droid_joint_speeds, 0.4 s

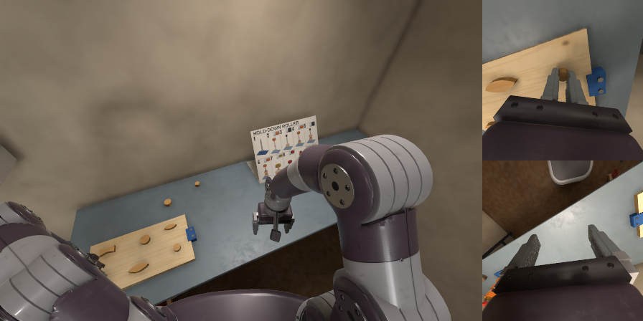R joints -15 3 24 123 0 30 15, 330 -116 248, 0 0 -100, 0 100 0, 94. L joints 57 48 27 90 0 16 -65, 269 516 42, 0 0 -100, 13 99 0, 18. Torso joints 830. Base. Camera 24 -1 861, 72 -3 -69, -5 -100 0

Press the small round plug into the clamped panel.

[0.00, 0.00, 0.00, 0.00, 0.00, 0.00, 0.00, 0.00, 0.00, 0.01, 0.00, 0.00, 0.01, -0.01, 0.12, 1.00, 0.000, 0.000, 0.000, 0.000]
